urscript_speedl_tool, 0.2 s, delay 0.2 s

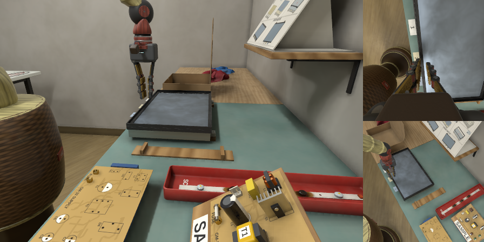R -135 213 818, 0 100 0, 99 0 -17, 15. Base. Camera 300, 0 37 93, 100 0 0

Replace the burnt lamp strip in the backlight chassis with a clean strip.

speedl(in_tool([-0.130, 0.188, 0.005, 0.02, 0.01, 0.67]), a=5)
rq_move(220)
set_base([0.000, 0.000, 0.00])
